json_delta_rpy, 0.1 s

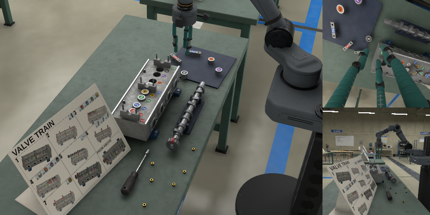R 561 -78 192, 1 0 -100, -87 49 0, 44. Base. Camera 61 1521 1320, 26 -70 -66, -94 -35 1

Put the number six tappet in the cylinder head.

{"arm": {"position": {"x": -8.5, "y": -20.0, "z": -8.7}}}
